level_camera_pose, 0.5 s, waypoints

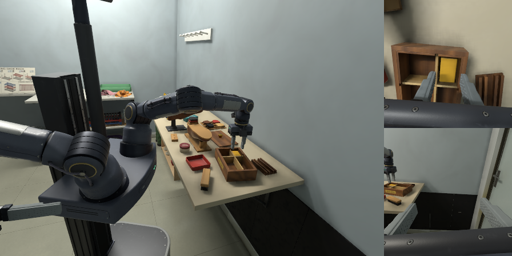R -220 267 201, 95 7 30, 31 -16 -94, 110. L 259 453 868, 0 100 1, 99 0 14, 42. Base. Camera 1358, 2 38 92, 100 -5 0
R445567300595507530531484406110 L565613467500600501599500514042 B500500500

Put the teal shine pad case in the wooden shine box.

L556601488508600506600492499057
